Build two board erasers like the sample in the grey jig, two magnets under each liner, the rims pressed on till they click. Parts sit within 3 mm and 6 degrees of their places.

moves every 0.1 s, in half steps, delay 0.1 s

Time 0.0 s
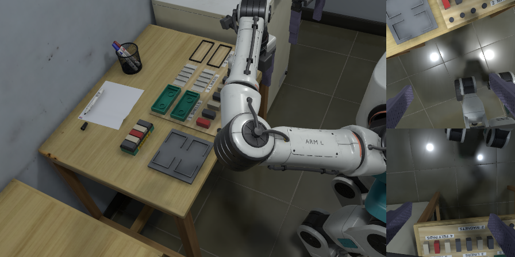C552 R569689485500600500433500425128e638634514 L521687416500600500567500574128e509632343

hold
B501500503
B502500511
B504500521
R499500498 B506500532
L499500498 B509500542
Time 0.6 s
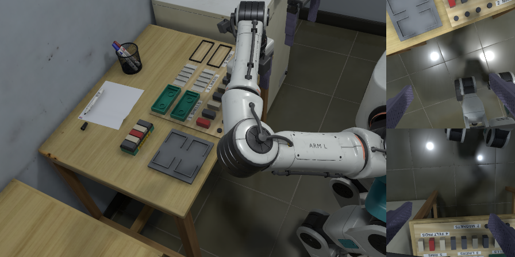C552 R563688482500600500438500422128e629634515 L518687411500600500562500578128e511632337

B511501551
R497500500 B512501558
B513501565
L500500497 B514501570
B515501573
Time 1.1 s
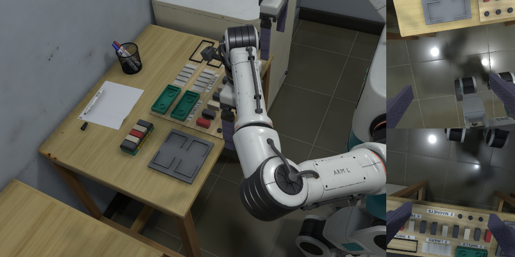C552 R537688468500600500458500409128e594634516 L511687388500600500542500591128e521632315

B515501576
B515501577
B515501576
B515501573
B514501570
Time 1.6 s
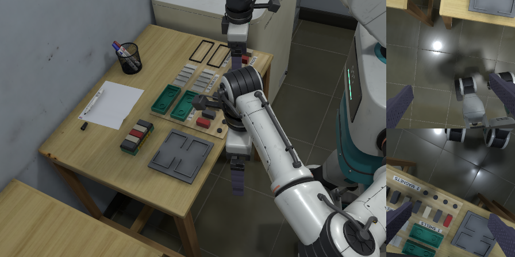C552 R514688446500600500484500401128e560634508 L510687362500600500516500599128e537632296

B513501565
B511501558
B510500550
B508500541
L500500503 B507500532
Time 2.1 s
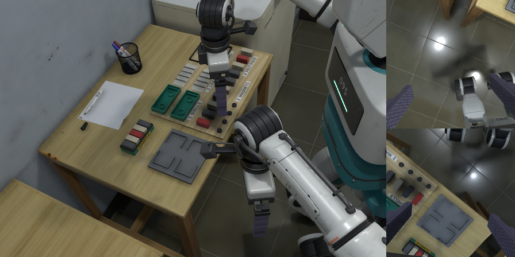C552 R499688422500600500506500400128e529634492 L515687339500600500494500600128e557632280

R501500502 B505500522
L498500501 B502500512
hold
R501500502
hold
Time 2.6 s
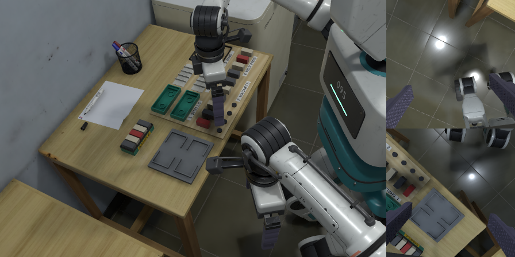C552 R497688416500600500512500401128e520634486 L516687334500600500488500599128e564632277

hold
hold
R492510516500516500460
R486518531500532500460
R484522538500538500460
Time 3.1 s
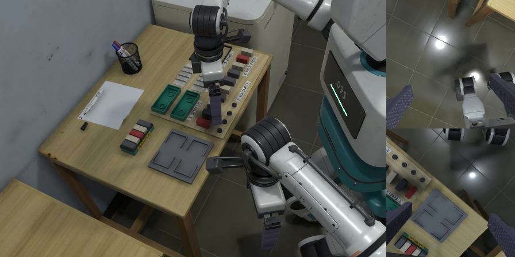C552 R495691420500600500500500400128e521635489 L516687334500600500488500599128e563632277

R484522538500538500500
R484522538500538500460
R484522538500536500470
R486522537500536500500
R486522537500538500500
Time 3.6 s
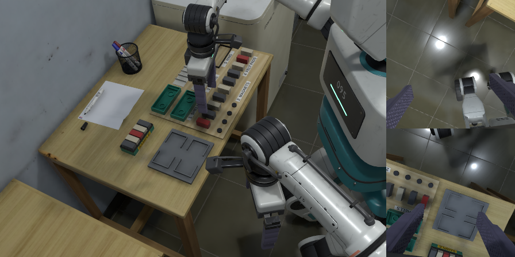C552 R491697430500600500464500407073e524639497 L516687334500600500488500599128e563632277

R483520536500538500500e513506523
R483520536500536500500e513504520
R483522536500536500500e513504520
R484522538501538502500e510510520
R486520537501538502500e510512520
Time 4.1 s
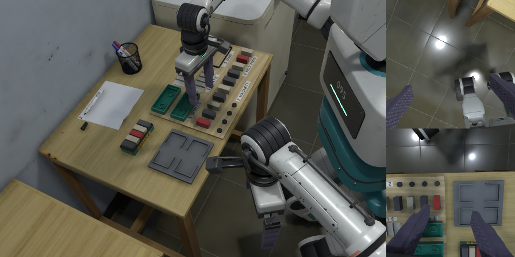C552 R487702440500600499436500423068e527640502 L516687334500600500488500599128e564632277

R486522537500536500500
R483522536500536500500
R483522536500536500500
R484522538500536500500
R486520537500538500500
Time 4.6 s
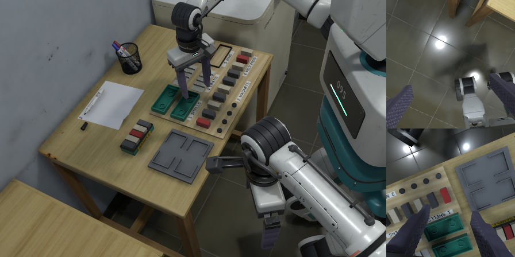C552 R482709451500600500411500454068e530645509 L516687334500600500488500599128e563632277

R486520537500538500500
R484522538502536499500
R483522536502536499500
R484522535500538500500
R484522538501538502500e511502511
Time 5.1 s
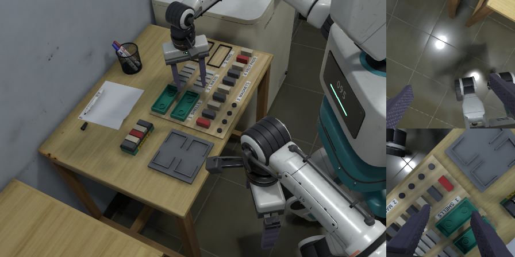C552 R478714460501600500401501486068e532647511 L516687334500600500488500599128e563632277

R484522538501536502500
R483520536500536500500
R486522537500536500500
R486522537500536500500
R484522535500538500500
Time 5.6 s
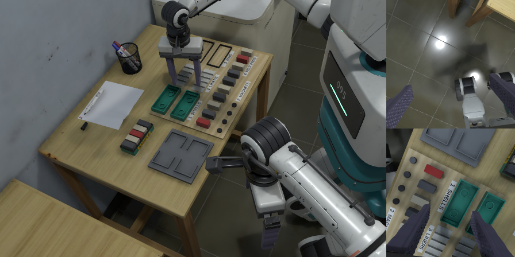C552 R473721472501600500403501525068e535650515 L516687334500600500488500599128e563632277

R483522536501538502500
R484520535501534502500
R492512522500520500500
hold
hold
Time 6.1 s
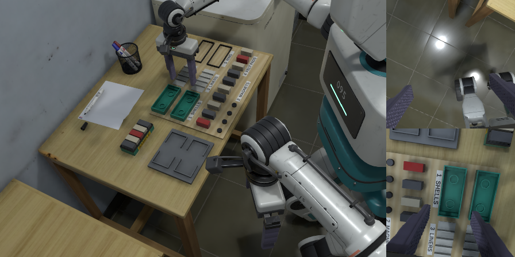C552 R470725479501600500412501548068e535652515 L516687334500600500488500599128e563632277

hold
R495514491
R491530482
R492552483
R495568491
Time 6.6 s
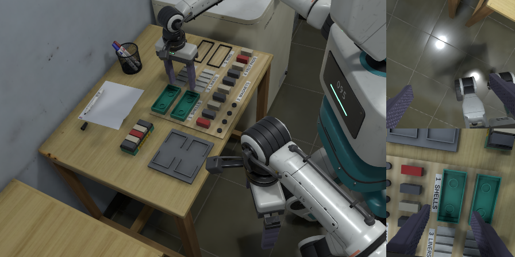C552 R469730476500600500412500547068e534653514 L516687334500600500488500599128e563632277

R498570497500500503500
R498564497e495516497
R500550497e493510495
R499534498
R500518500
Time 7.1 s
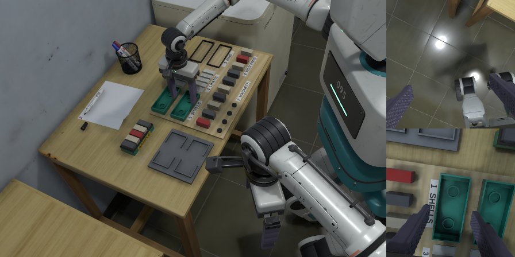C552 R468747475500600500412500547068e531658512 L516687334500600500488500599128e563632277

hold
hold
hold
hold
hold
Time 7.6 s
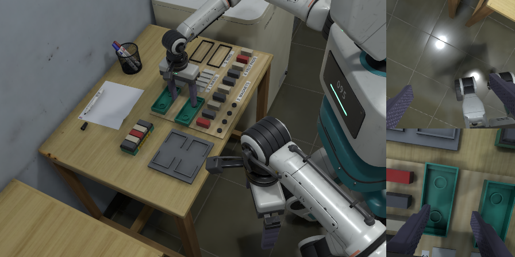C552 R468748475499600500412500547068e531659512 L516687334500600500488500599128e563632277

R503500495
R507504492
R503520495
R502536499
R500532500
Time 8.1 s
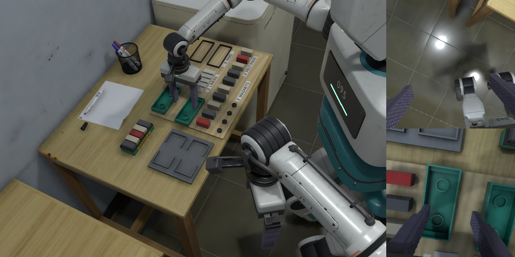C552 R469752474499600500412500547068e530660512 L516687334500600500488500599128e563632277

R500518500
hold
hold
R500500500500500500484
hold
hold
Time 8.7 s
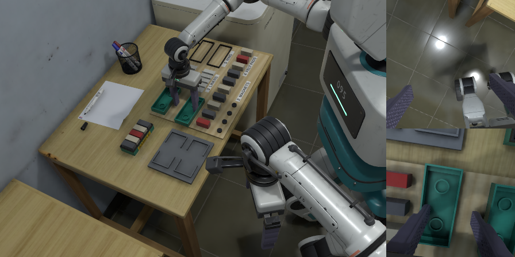C552 R469755474499600500412500547068e530661511 L516687334500600500488500599128e563632277

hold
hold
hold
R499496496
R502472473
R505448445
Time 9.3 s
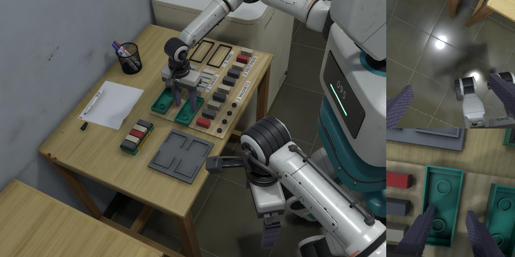C552 R469752472499600500412500547052e529660511 L516687334500600500488500599128e563632277

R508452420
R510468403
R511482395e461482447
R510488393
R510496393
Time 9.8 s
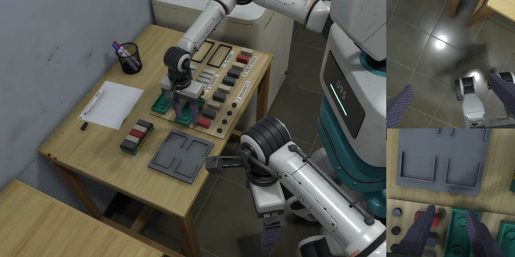C552 R472744445499600500412499547052e521656499 L516687334500600500488500599128e563632277

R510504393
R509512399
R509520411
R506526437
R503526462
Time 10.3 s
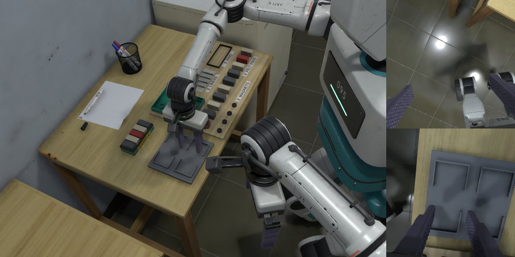C552 R474748420500600501412500547052e512658481 L516687334500600500488500599128e563632277

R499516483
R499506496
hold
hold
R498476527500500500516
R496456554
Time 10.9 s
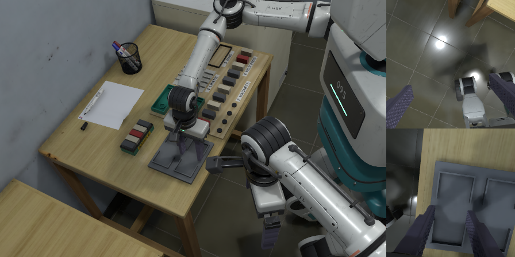C552 R475749418500600500412500547052e512658482 L516687334500600500488500599128e563632277

R495460575e524470557
R495474588500502500500e531480565
R494484593
R494492596
R495496598502502499500
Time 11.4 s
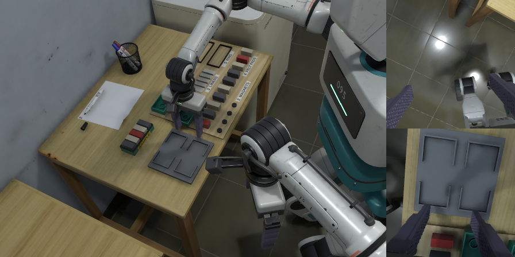C552 R473741441499600500412499548068e521655500 L516687334500600500488500599128e563632277

R496500595
R496504589
R494508581
R494514561502502499500
R498516540
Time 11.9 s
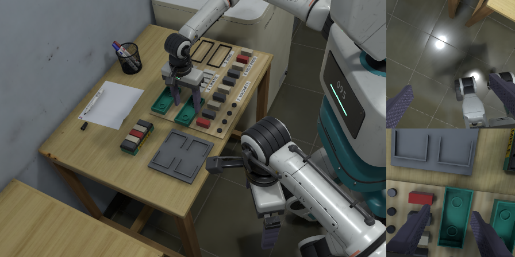C552 R472742466500600500413500549068e530657511 L516687334500600500488500599128e563632277

R499510518
hold
hold
hold
R504500499
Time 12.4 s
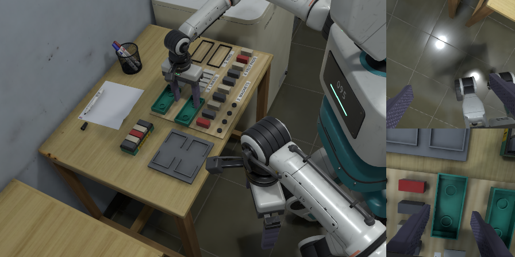C552 R472744469500600500413500550068e531658512 L516687334500600500488500599128e563632277

R508504497498498501500
R506518498e500498500
R502534499
R499542498
R500542500
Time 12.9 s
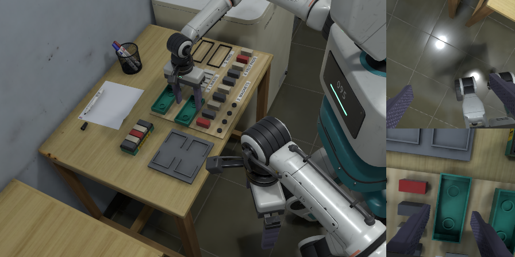C552 R473748469499600500413500549068e531658512 L516687334500600500488500599128e563632277

R500530500
R500518500
hold
hold
R500500500500500500484
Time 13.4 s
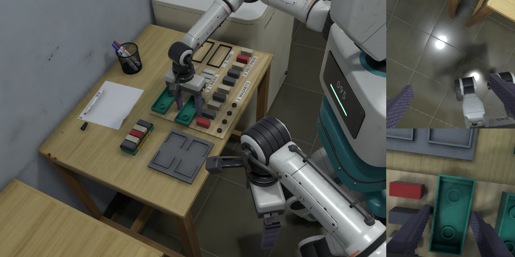C552 R473755469499600500413500549068e529661511 L516687334500600500488500599128e563632277

hold
hold
hold
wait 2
R500496500
R500480500
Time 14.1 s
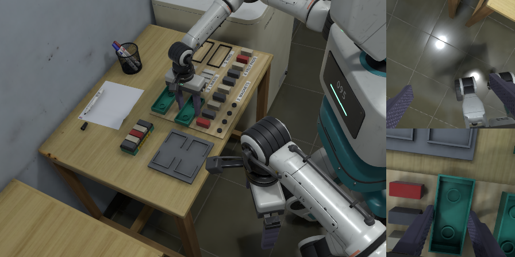C552 R473755469499600500413500549055e529661511 L516687334500600500488500599128e563632277

R499462496
R501458472
R503466442
R503478419
R502488409
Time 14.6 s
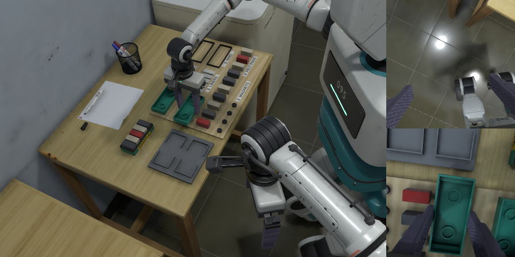C552 R473747462499600500413500549055e528658509 L516687334500600500488500599128e563632277

R504496408e461492447
R504498408e462494441
R504502408500498500500e463498437
R502506409e465502433
R502508412
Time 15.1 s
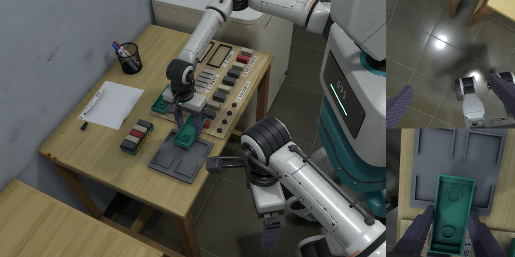C552 R474745434500600501412500548055e516656490 L516687334500600500488500599128e563632277

R502514422
R502518445
R501520466
R500512484
hold
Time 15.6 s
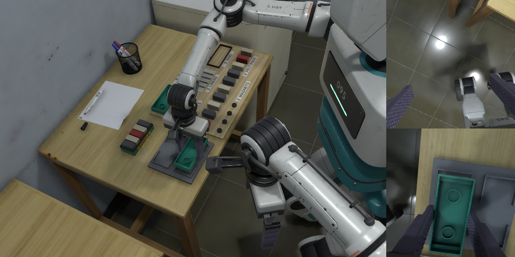C552 R474749419500600500412500548055e511659479 L516687334500600500488500599128e563632277

R498500501
hold
hold
R500504500500498500500
R500510500
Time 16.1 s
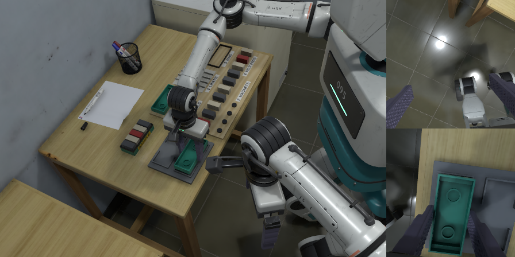C552 R474750418500600500412500548055e511659479 L516687334500600500488500599128e563632277

R498512501500498500500
R498512501
R500514500
R500516500
R501516502499500498500
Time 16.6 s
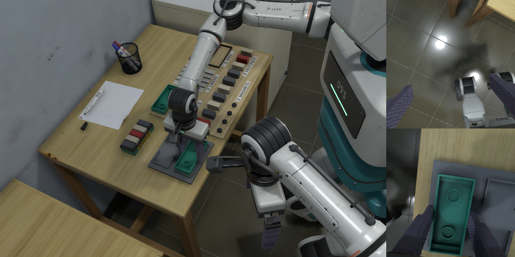C552 R474752418499600501412499547056e511661478 L517686334500600500488500599128e563632277

hold
hold
R501502502
R501492502
R501490502493500501500
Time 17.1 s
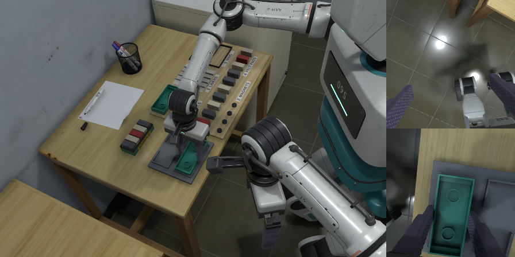C552 R474753418499600500412499547055e511661479 L516687334500600500488500599128e563632277

R502494499487500503500
R500498497490500503500
R499500498
R500506500
R500512500
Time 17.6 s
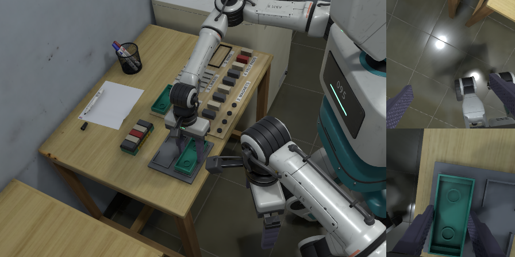C552 R474752418498600493412501547055e513661483 L516687334500600500488500599128e563632277

R500514500
R500512500
hold
hold
hold
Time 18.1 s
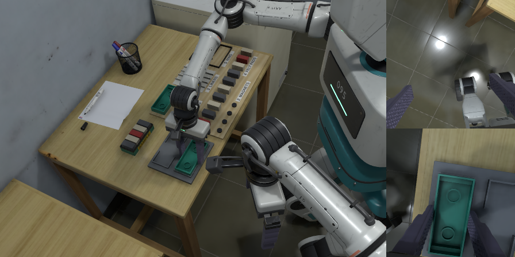C552 R474754418498600493412501547055e512662483 L516687334500600500488500599128e563632277

hold
R500502500500500500508
hold
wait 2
R500486500
R500460500
